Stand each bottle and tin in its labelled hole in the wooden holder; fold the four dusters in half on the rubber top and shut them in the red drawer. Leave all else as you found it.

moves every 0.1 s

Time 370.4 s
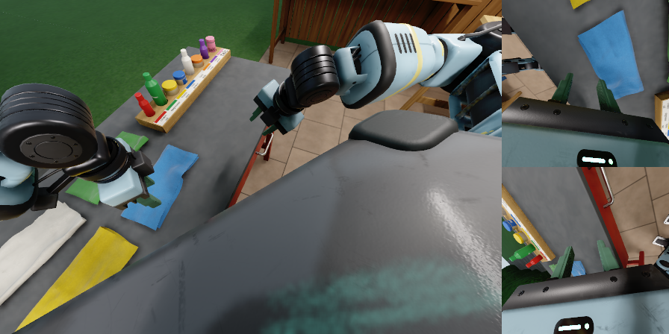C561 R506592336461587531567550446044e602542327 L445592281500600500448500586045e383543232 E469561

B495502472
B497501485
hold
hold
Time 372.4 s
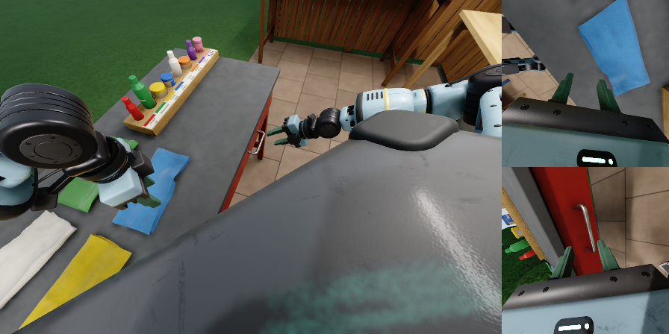C561 R520633356427564524560577479044e617551315 L445592281500600500448500586045e384543234 E469561

R490519504
R493514503
R497507502
hold
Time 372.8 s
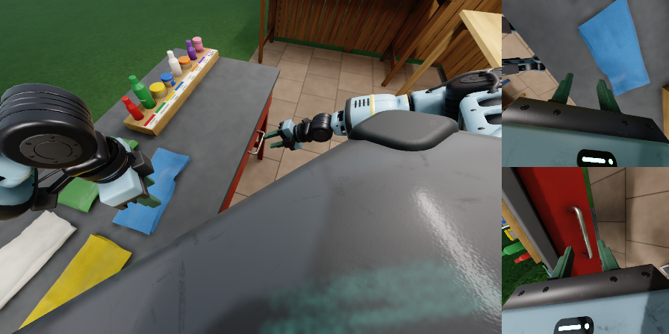C561 R517639357427564524561577479044e613556318 L445592281500600500448500586045e384543234 E469561

hold
hold
R498502501501500500497
R495505502501500499492
R492509504
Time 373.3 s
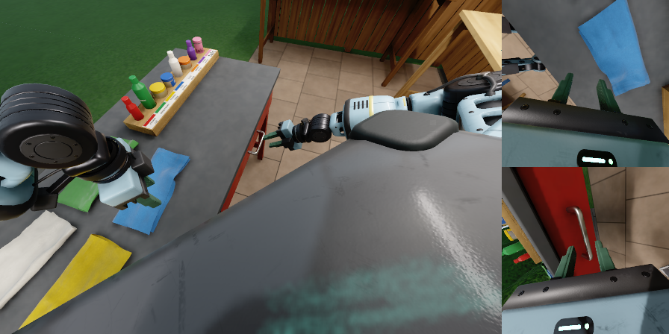C561 R517639357427564525561577480037e613558317 L445592281500600500448500586045e384543234 E469561

R489511505500500500494
R487512506
R486513506
R488512505
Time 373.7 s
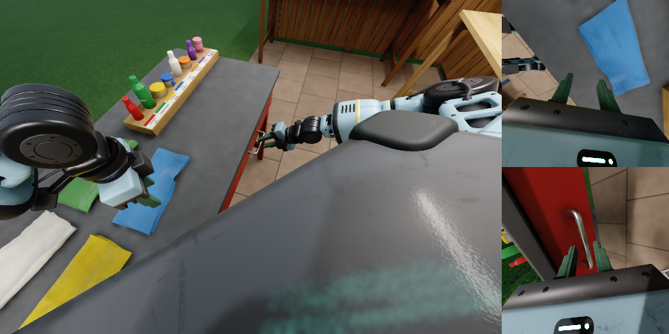C561 R511645360427564525561577480030e607563320 L445592281500600500448500586045e384543234 E469561

R490510504
R492506504
R494505502
hold
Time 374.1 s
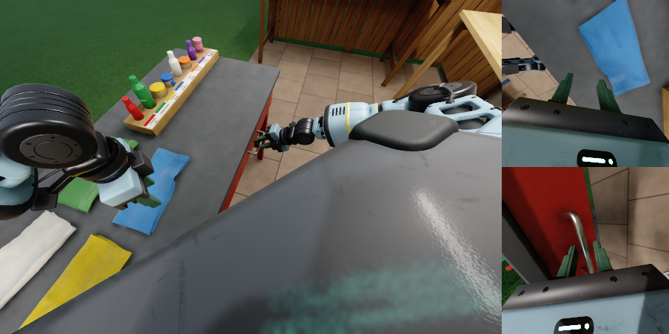C561 R507648361427564525561577480030e603566321 L445592281500600500448500586045e384543234 E469561

R499501500
hold
R500500500500500500470
hold
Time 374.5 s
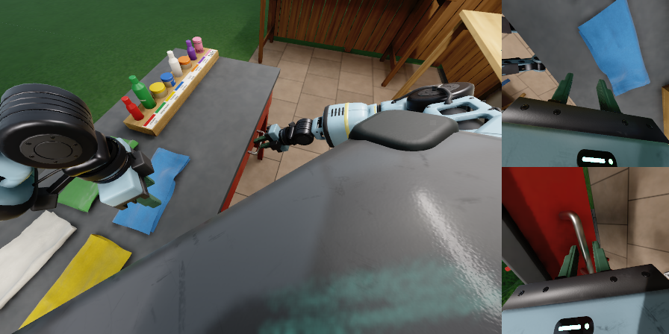C561 R507648361427564525561577480020e603566321 L445592281500600500448500586045e384543234 E469561

hold
hold
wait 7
R502499500
R504499499
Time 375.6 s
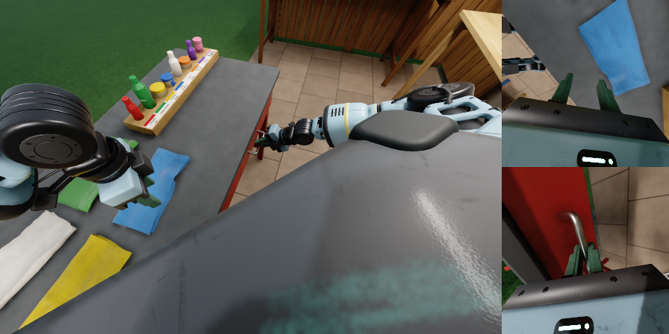C561 R507648361427564525561577481012e603566321 L445592281500600500448500586045e384543234 E469561

R506499498
R509499497
R512499496
R516499494
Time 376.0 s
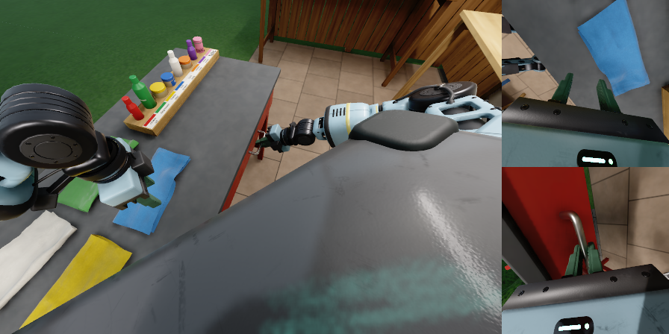C561 R508648360427564525561577481012e604566321 L445592281500600500448500586045e384543233 E469561

R518499494
R520499493
R522499493
R523499492499501499500
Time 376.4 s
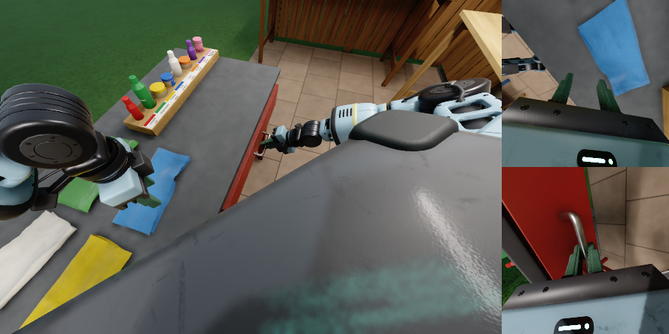C561 R514648359427564525561577481012e608563320 L445592281500600500448500586045e384543233 E469561

R523499492
R523499492
R523499492
R523499492
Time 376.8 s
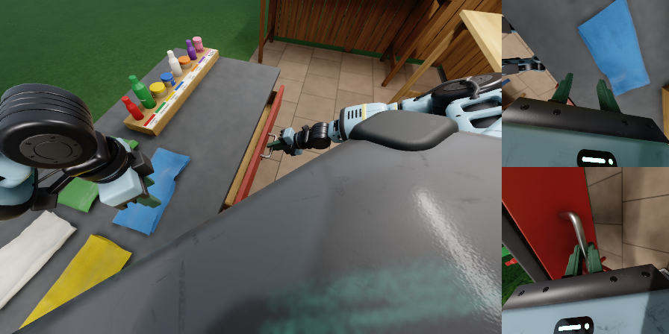C561 R520648356427564525561577481012e611559318 L445592281500600500448500586045e384543233 E469561

R523499492
R523499492
R523499492
R523499492
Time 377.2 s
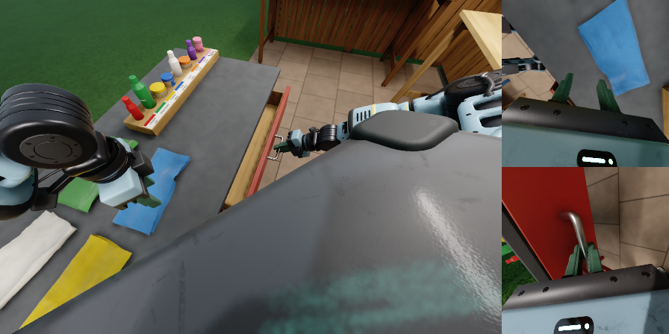C561 R528648354427564525561577481012e615556316 L445592281500600500448500586045e384543233 E469561

R523499491
R523499491
R523499491
R523499491
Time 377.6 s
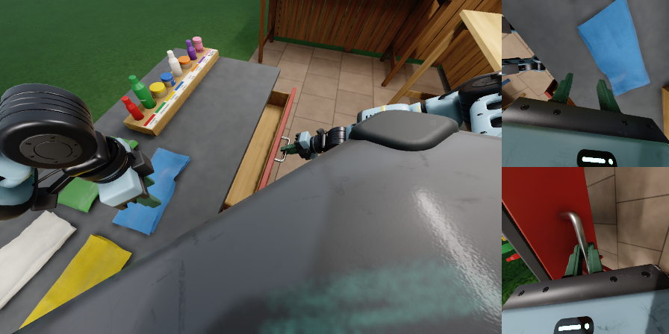C561 R535648351427564525561577481012e618553314 L445592281500600500448500586045e384543233 E469561

R523499491
R523499491
R523499491
R523499491
